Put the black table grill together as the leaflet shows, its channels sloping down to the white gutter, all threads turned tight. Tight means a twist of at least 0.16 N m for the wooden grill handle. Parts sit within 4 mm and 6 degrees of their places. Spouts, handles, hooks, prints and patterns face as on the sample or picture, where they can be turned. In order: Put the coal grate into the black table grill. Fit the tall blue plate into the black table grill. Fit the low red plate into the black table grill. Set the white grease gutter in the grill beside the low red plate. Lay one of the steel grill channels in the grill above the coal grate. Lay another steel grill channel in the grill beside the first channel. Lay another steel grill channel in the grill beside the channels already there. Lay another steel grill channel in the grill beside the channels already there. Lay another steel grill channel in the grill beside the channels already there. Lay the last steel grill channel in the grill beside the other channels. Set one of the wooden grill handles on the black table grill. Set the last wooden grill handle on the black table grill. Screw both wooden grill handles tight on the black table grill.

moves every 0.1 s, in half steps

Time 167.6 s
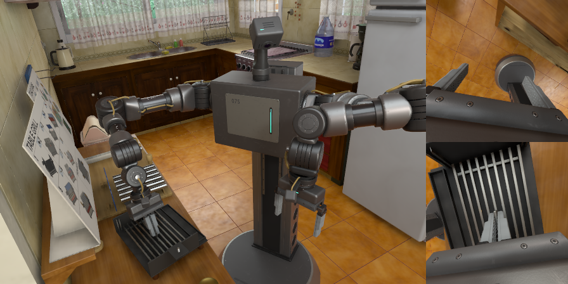C527 R434683443521594473422500438005e395596515 L543648407494600498432497573110e606563396

hold
hold
R501500502
hold
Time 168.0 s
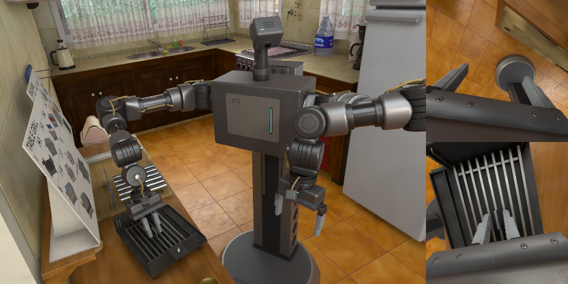C527 R434683443521594473422500438025e395596515 L543648407494600498432497573110e606563396

hold
R500490500
R498470501
R493448508502500499500
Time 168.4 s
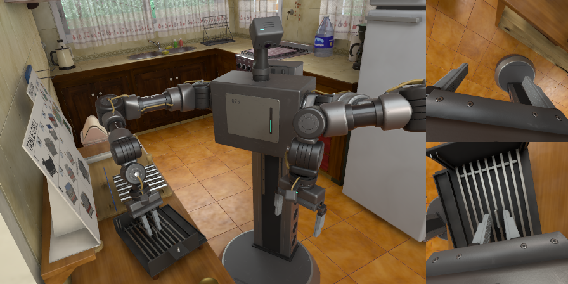C527 R433679443521594473422500438025e395594515 L543648407494600498432497573110e606563396

R485436519506500501500
R468438540511502504500
R448448563516506508500
R434462578520506510500
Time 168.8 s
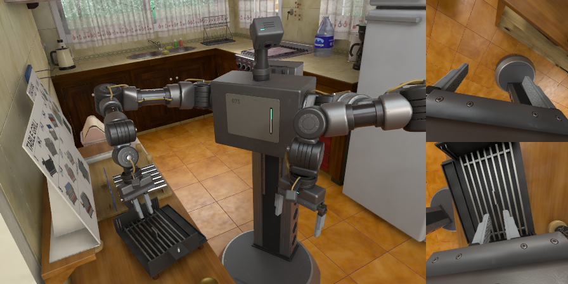C527 R425667453517597480420502440025e393585521 L543648407494600498432497573110e606563396

R426474587521508511500
R424484591521508514500
R425492593521508514500e494470545
R426498590521508514500e499462538
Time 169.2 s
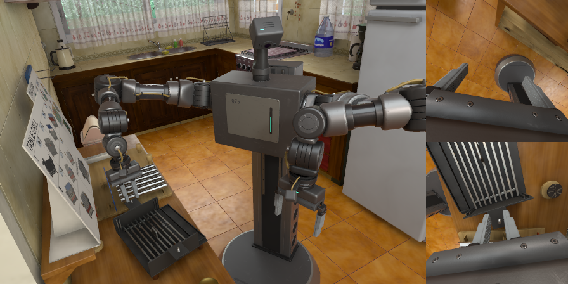C527 R409664472507600494416503445025e391579532 L543648407494600498432497573110e606563396

R424502591523508513500e498470540
R425504593523508513500e496482538
R424508591521508514500e500480533
R423510590521508514500e501484527
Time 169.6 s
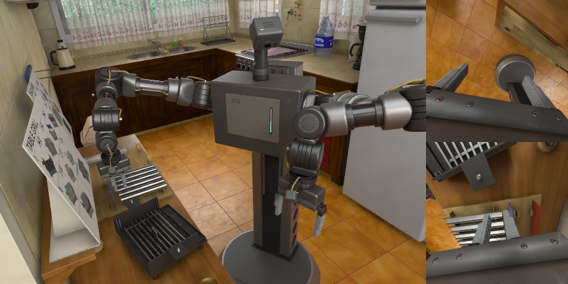C527 R393665491498600509413503451025e390573540 L543648407494600498432497573110e606563396

R422510588521508514500e498494524
R423512587524508514500
R424514589524508514500
R433514577520506513500
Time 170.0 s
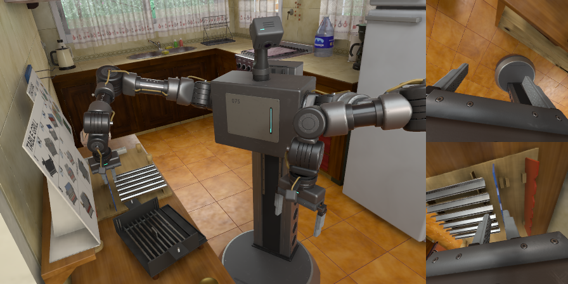C527 R377667509490596525410502456025e389574545 L543648407494600498432497573110e606563396

R448512560516504511500
R468508537510502507500
R488504517
hold
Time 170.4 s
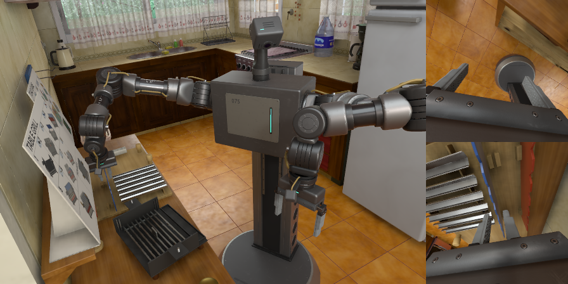C527 R371669516486594531409501458025e389575547 L543648407494600498432497573110e606563396

hold
hold
R500518503
R499536508501500502500
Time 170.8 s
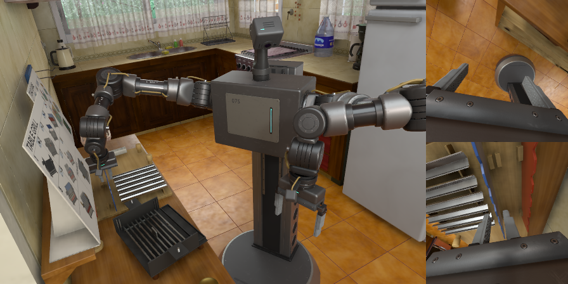C527 R372671517486594531409501458025e389576547 L543648407494600498432497573110e606563396

R497540510
R498534507
R498528507
R498524507
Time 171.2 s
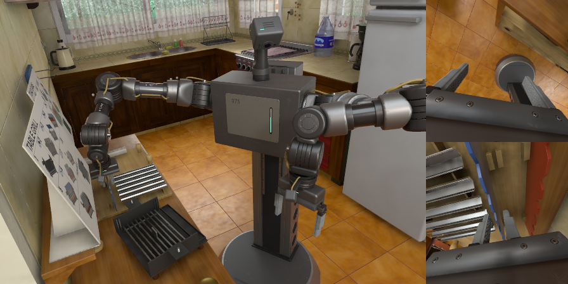C527 R371678518486594532409500458025e388580546 L543648407494600498432497573110e606563396

R500516503
R501506502
hold
R500498500500500500475
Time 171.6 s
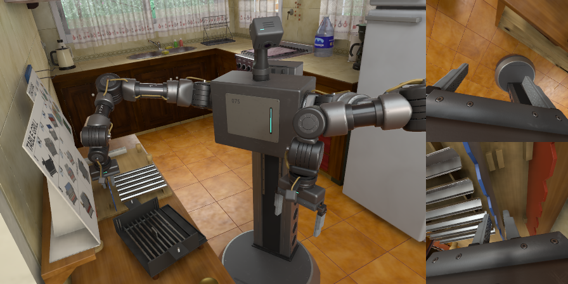C527 R371680519486594531409500458025e387582546 L543648407494600498432497573110e606563396

hold
hold
hold
hold
hold
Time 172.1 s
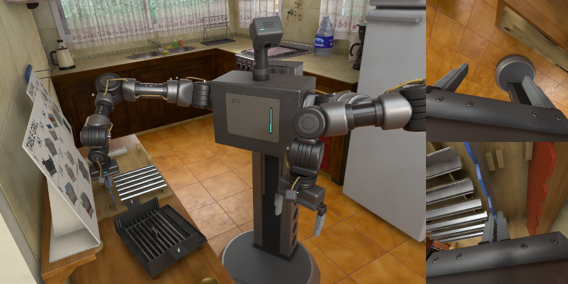C527 R371680519486594531409500458004e387582546 L543648407494600498432497573110e606563396

R500480500
R502458499e505474506
R511438484498500504500e509460498
R522426466496500505500e515446483
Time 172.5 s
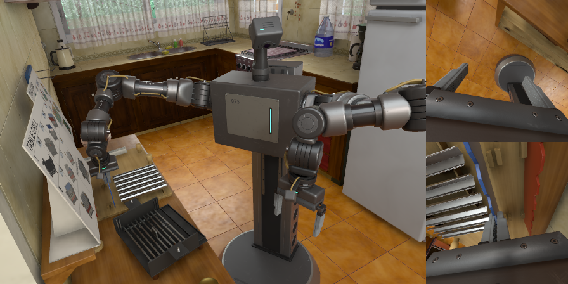C527 R371673518485594531409499458004e388577547 L543648407494600498432497573110e606563396

R534428443495498506500e522438466
R546436429493496508500e523444455
R553446421493494508500e529446442
R556456419493494508500e536446432
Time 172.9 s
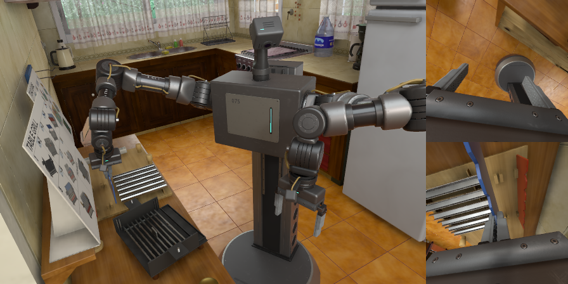C527 R380659504479594526411493456004e393565538 L543648407494600498432497573110e606563396

R558466415495494506500e537458424
R558474412497492502500e536474419
R556482409500492500500e538486412
R552490407502492499500e543494409
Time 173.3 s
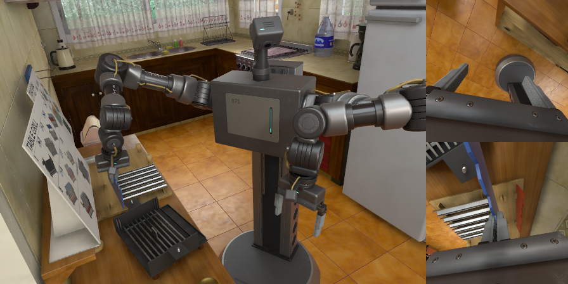C527 R392654485476594523413489451004e401559521 L543648407494600498432497573110e605563396

R550492404503492498500e549500407
R550494404503490498500e559496406
R548496405503490498500e570492408
R547496403503492498500e573502408
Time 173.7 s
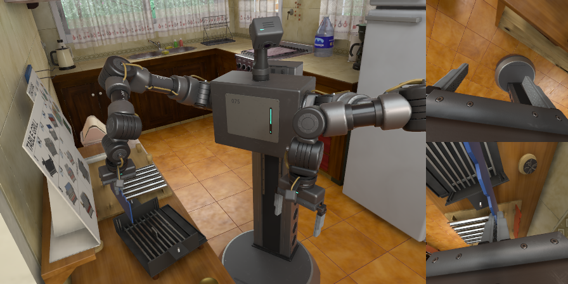C527 R403653465476594524416493446004e414558501 L543648407494600498432497573110e605563396

R547498403505492496500e572514414
R546500402505492496500e577524416
R542502404504492495500e584532415
R542504407502492496500
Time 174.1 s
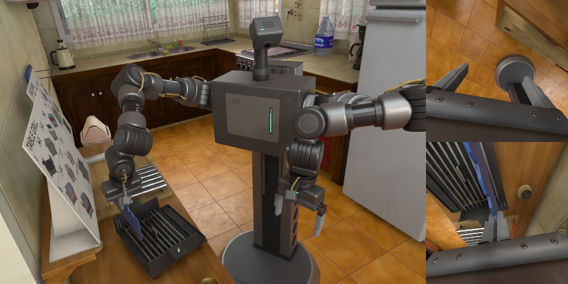C527 R412654444478594526419498441004e430563483 L543648407494600498432497573110e605563396

R533504424502492499500
R523504447502494499500
R511502471
hold
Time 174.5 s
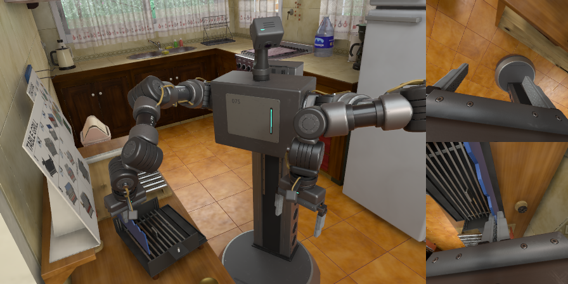C527 R418655432479594527422500438004e443570473 L543648407494600498432497573110e606563396

hold
hold
hold
hold
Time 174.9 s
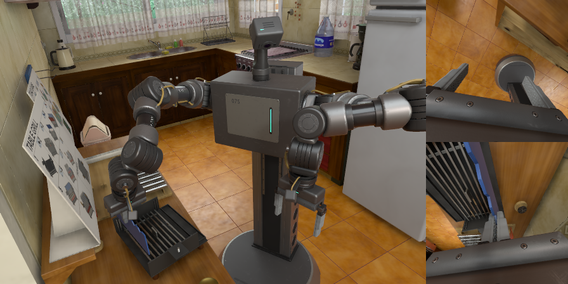C527 R418655432478594526422500438004e443570473 L543648407494600498432497573110e606563396

R500504500495500496500
R500510500491500492500
R500514500492500493500
R500516503
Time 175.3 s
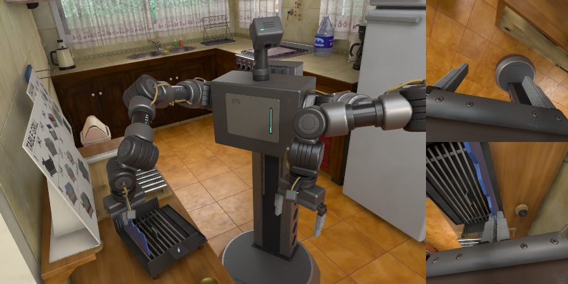C527 R418657432482596522422500438004e438570475 L543648407494600498432497573110e606563396

R500516503
R500516503
R500518500502500503500
R503524498505500504500
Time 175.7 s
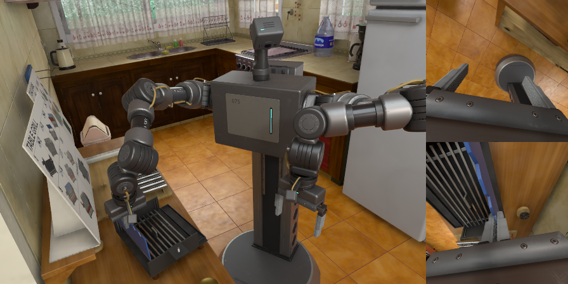C527 R417662432482596523422500438004e438572475 L543648407494600498432497573110e606563396

R505530496506500505500
R505532496
R502536499
R500536500
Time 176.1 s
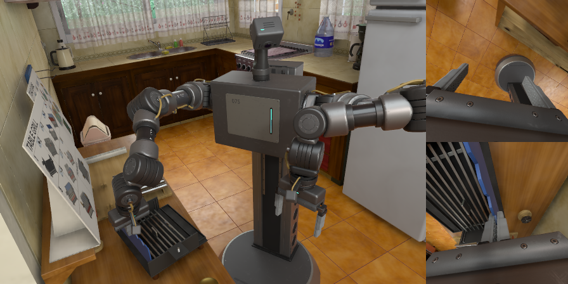C527 R418669432479594526422500438004e441579471 L543648407494600498432497573110e606563396

R500530500
R500520500
hold
R500500500
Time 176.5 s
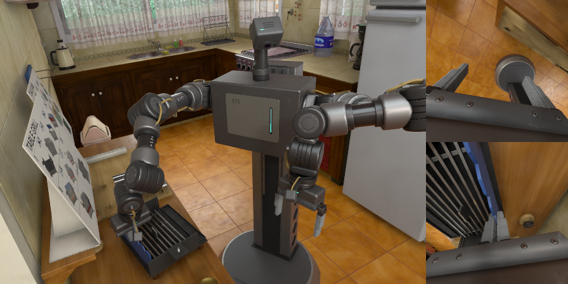C527 R418674432479594526422500438004e441582470 L543648407494600498432497573110e606563396

hold
hold
R500500500500500500516
hold
hold
